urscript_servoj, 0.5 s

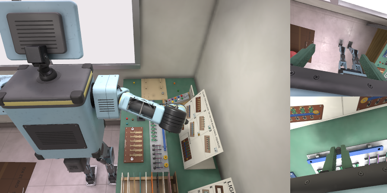R joints 78 128 -122 118 -103 42 -98, 21 -588 63, 0 -1 -100, -100 0 0, 13. L joints -18 146 38 97 137 -83 36, 417 261 475, 0 0 -100, 0 -100 0, 110. Torso joints 513. Base. Camera -574 -401 1146, 63 -2 -77, -3 -100 0
servoj([1.3651, 2.2396, -2.1310, 2.0560, -1.8047, 0.7267, -1.7124]) # right
rq_move(225) # right
servoj([-0.3065, 2.5409, 0.6695, 1.6987, 2.3978, -1.4411, 0.6263]) # left
rq_move(0) # left
set_torso([0.513])
set_base([0.000, 0.000, 0.0000])

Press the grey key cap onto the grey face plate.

servoj([1.4206, 1.9871, -1.9474, 2.0391, -1.7818, 0.9325, -1.4731]) # right
rq_move(255) # right
servoj([-0.3010, 2.5391, 0.6702, 1.7004, 2.3979, -1.4427, 0.6272]) # left
set_torso([0.512])
set_base([0.000, 0.000, 0.0003])
